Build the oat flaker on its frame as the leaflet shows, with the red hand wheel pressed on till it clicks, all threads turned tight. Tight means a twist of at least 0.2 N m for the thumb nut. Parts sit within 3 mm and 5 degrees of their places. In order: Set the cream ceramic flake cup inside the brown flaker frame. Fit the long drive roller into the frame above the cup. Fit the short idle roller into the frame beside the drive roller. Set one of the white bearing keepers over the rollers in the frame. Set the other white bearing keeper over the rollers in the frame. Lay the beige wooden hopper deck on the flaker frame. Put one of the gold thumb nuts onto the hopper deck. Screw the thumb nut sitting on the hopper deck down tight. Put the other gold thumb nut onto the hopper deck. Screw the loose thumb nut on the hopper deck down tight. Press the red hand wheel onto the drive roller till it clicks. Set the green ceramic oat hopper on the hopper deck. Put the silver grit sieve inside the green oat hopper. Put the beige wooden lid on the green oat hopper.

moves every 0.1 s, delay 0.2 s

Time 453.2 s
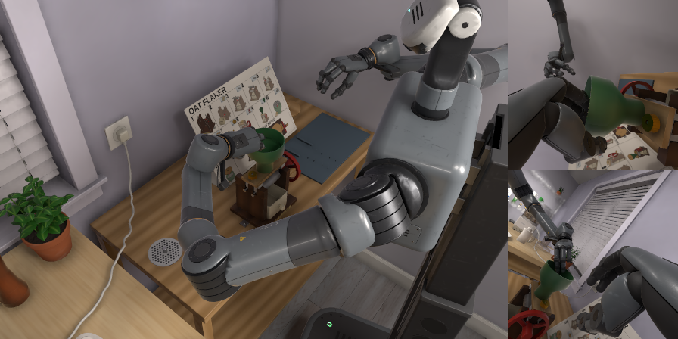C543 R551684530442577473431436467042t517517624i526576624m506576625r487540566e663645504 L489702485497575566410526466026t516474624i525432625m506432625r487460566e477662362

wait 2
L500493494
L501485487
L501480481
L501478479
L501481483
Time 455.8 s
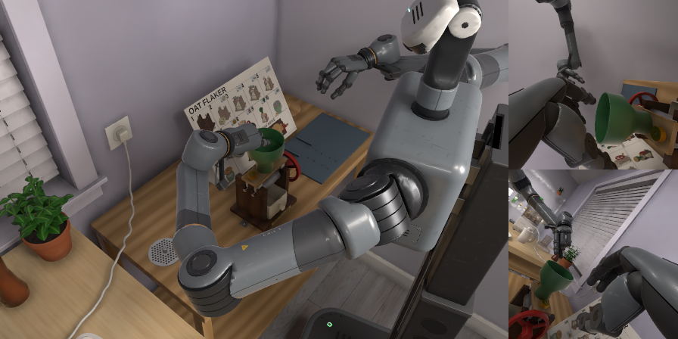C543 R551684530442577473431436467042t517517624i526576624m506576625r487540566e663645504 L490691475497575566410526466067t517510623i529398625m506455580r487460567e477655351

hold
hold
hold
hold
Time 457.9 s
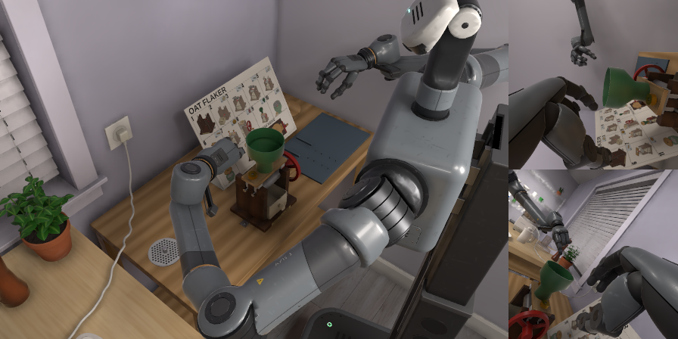C543 R551684529442577473431436467042t517517624i526576624m506576625r487540566e663645504 L470691463476562574423534446032t517485624i527416625m506457575r487460567e490662332

L477509486504482500500t501501499i500504499
L479516487502482499500t501488497i499514497m500500498r500500498
L480521488500482499500t500499500i500504500m500499500r500500501
R500500500 L482527490498482499500t500494499i499508499r500500499
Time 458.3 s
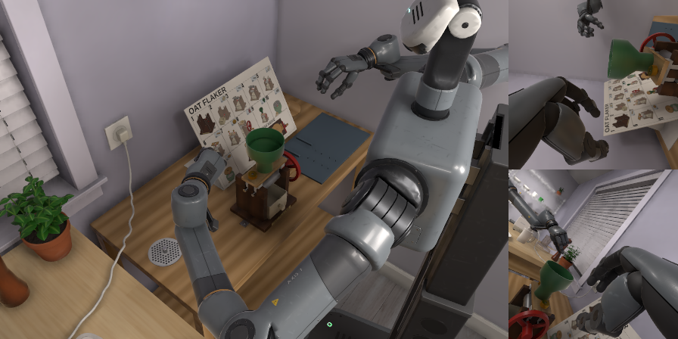C543 R551684529442577473431436467042t517517624i526576624m506576625r487540566e663645504 L459694456457558570440539430020t517479623i526427625m506457575r487460567e497667326

L484533491496482498500t501484496i498517495m500500498r500500498
L485537492494483498500t499502501i500497501m500500501r500500501
L486538493493483498500r500500501
L488541495492483497500i501488503
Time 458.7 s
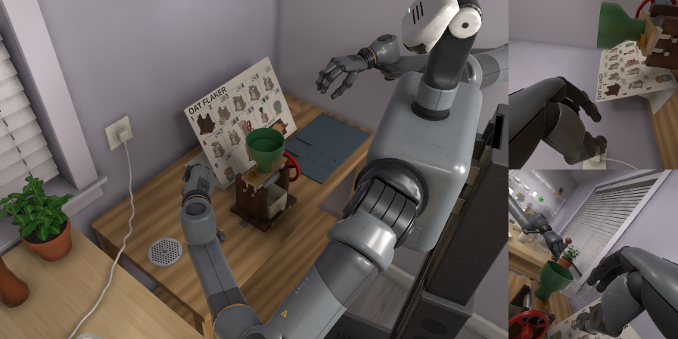C543 R551684529442577473431436467042t517517624i526576624m506576625r487540566e663645504 L451707451442562554461537416000t518466621i524443622m506456573r487460565e501672325

L489544495492484497500t500505501
L489545496491485497500
L490546496491485496500
L491545497491486496500
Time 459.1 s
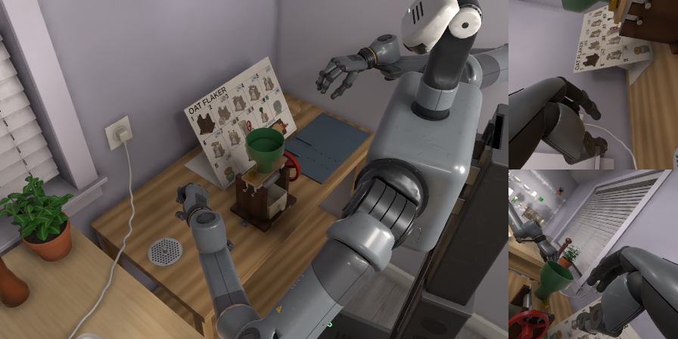C543 R551684530442577473431436467042t517517624i526576624m506576625r487540566e663645504 L445726447435569530485528405016t516476624i526431625m506456575r487460566e498675331

L493543497491487497500
L495532498492490498500
L497522499495493498500
L498511500
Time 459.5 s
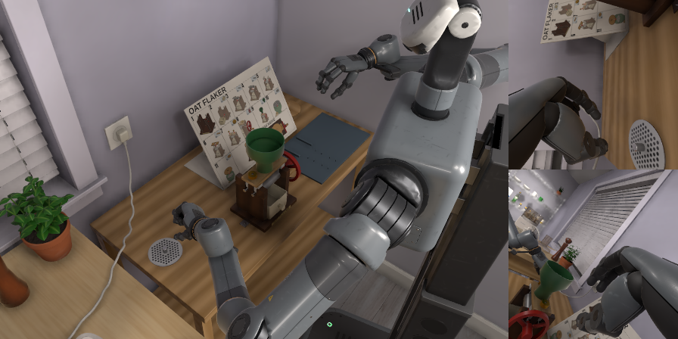C543 R551684530442577473431436467042t517517624i526576624m506576625r487540566e663645504 L441745445434575507506515401017t517476624i526431625m506456575r487460566e496680339

hold
hold
hold
hold
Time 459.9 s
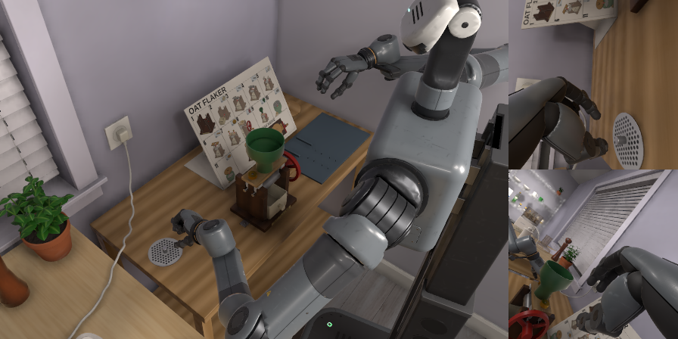C543 R551684529442577473431436467042t517517624i526576624m506576625r487540566e663645504 L441749445435576503510512401017t517476624i526431625m506456575r487460566e496681341

hold
hold
L500499500
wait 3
L494508501
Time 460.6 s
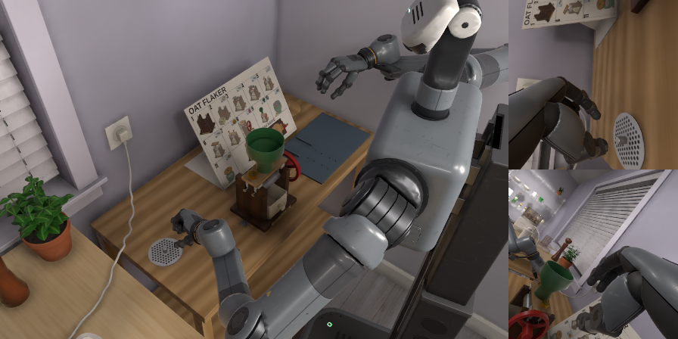C543 R551684529442577473431436467042t517517624i526576624m506576625r487540566e663645504 L441749445435576503510512401017t517476624i526431625m506456575r487460566e496681341

L487517502e499507511
L484521502e500510513
L483521502e503512514
L485519501e505513513
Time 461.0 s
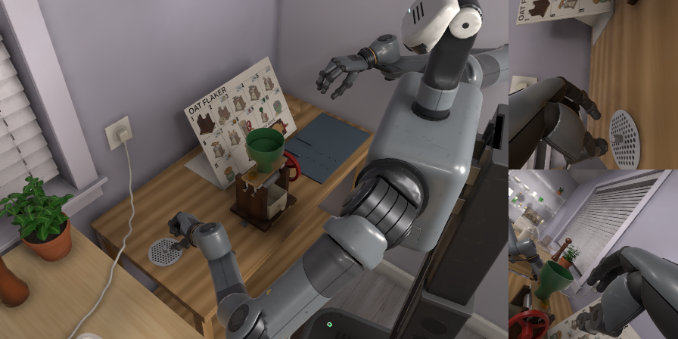C543 R551684529442577473431436467042t517517624i526576624m506576625r487540566e663645504 L436755446435576502510512401017t517476624i526431625m506456575r487460566e496684344

L487516500e506512512
L489513500e505510510
L492509500e504507508
L496504500e502503504
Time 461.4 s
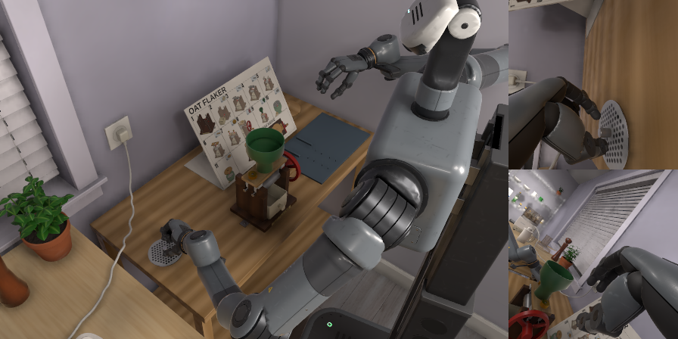C543 R551684529442577473431436467042t517517624i526576624m506576625r487540566e663645504 L430762446435576503510512401017t517476624i526431625m506456575r487460566e498689350

L499501500e501501501
hold
Lt500495500i500503500
Lt500492500i499505500
Li499506500
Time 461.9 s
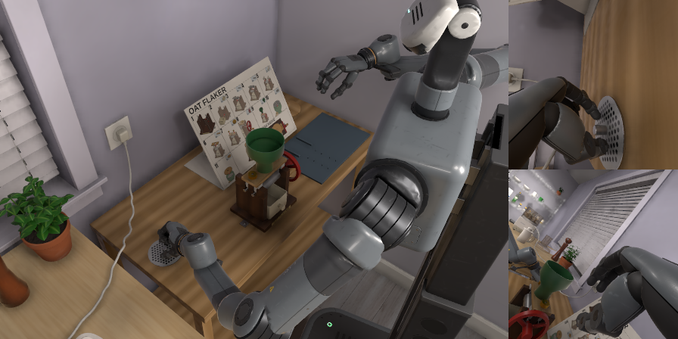C543 R551684529442577473431436467042t517517624i526576624m506576625r487540566e663645504 L429763446435576503510512401017t517476624i526431625m506456575r487460566e499690351

Lt500494500i499506500
Lt500495500i499506500
Lt500495500i499506500
Lt500494500i499506500
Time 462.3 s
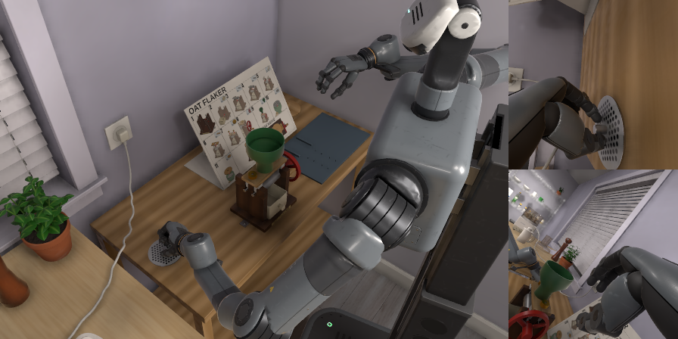C543 R551684529442577473431436467042t517517624i526576624m506576625r487540566e663645504 L429763446435576503510512401005t517468624i525438625m506456575r487460566e499690351

Lt501495498i500505498
Lt501490496i499510496m500500497r500500498
Lt502484494i499515493r500500497
Lm500500497
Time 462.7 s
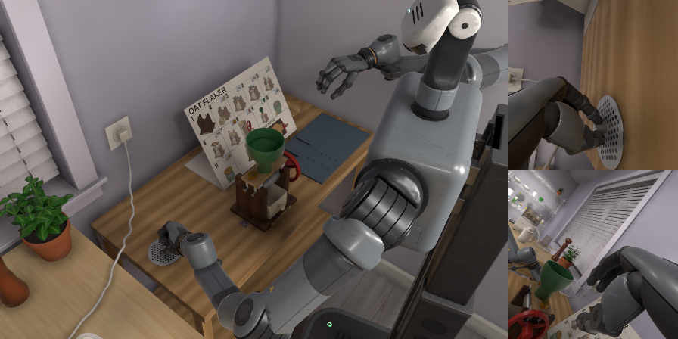C543 R551684529442577473431436467042t517517624i526576624m506576625r487540566e663645504 L429763446435576503510512401001t516466624i525441626m506456575r487460566e499690351

Lt503483495i499515494m500500497r500500497
Lm500500497r500500497
Lm500500497
Lm500500497r500500497
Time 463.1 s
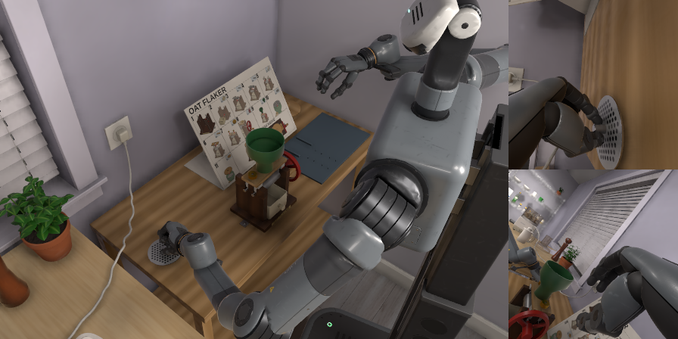C543 R551684529442577473431436467042t517517624i526576624m506576625r487540566e663645504 L429763446435576503510512401000t515465624i524442625m506456571r487460562e499690351

hold
Lt504484494m500500497r500499497
hold
L500501500m500500497r500499498
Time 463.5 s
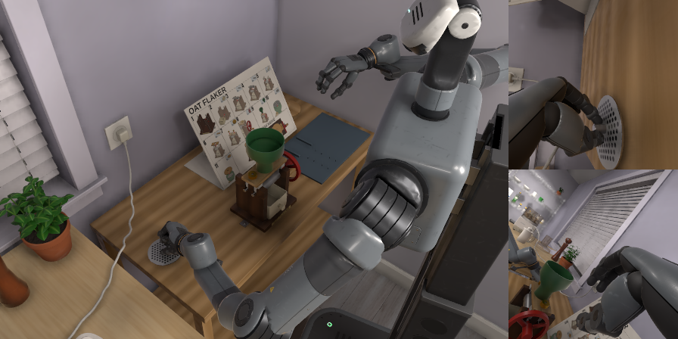C543 R551684529442577473431436467042t517517624i526576624m506576625r487540566e663645504 L429763446435576503510512401000t515465624i525442625m506456567r487459559e499690351

hold
hold
L500490500
L501478501499501500500
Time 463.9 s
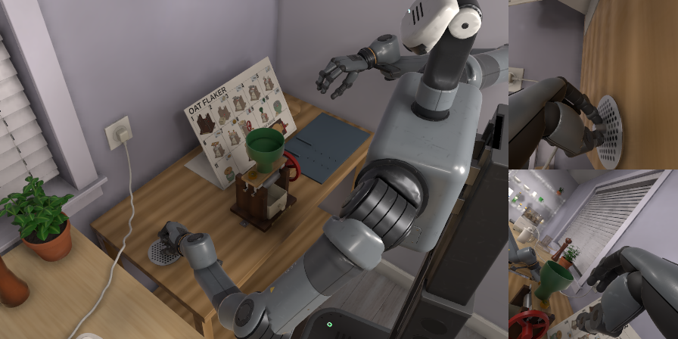C543 R551684529442577473431436467042t517517624i526576624m506576625r487540566e663645504 L429763446435576503510512401000t516465623i525442625m506456564r487458557e499690351

L502468502500504500500
L505464502501508500500
L508457503502512500500
L510451504502514500500t505485495i499516494m500499499r500499500
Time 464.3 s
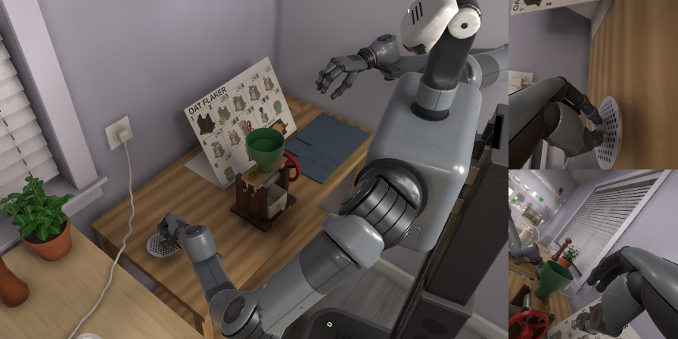C543 R551684530442577473431436467042t517517624i526576624m506576625r487540566e663645504 L430751447435576507504513401000t515464623i525442625m506456564r487458557e492680345

L510449504502516500500
L510449505503516500500
L510449506503516501500
L511449506502517501500
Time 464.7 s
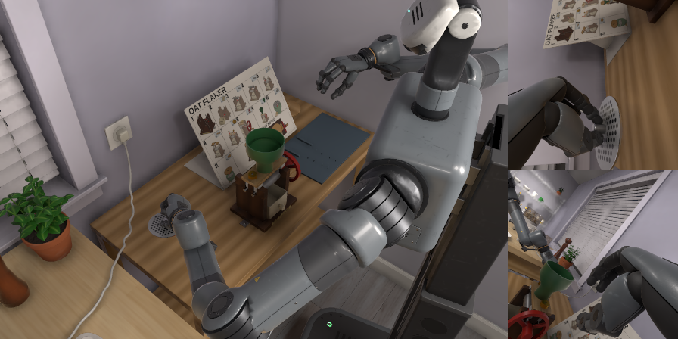C543 R551684529442577473431436467042t517517624i526576624m506576625r487540566e663645504 L435729449438575524482516403000t515464623i525442625m506455563r486457557e486663338

L512450506502518500500
L513451508502518500500
L516456510502518500500
L519460511501518500500
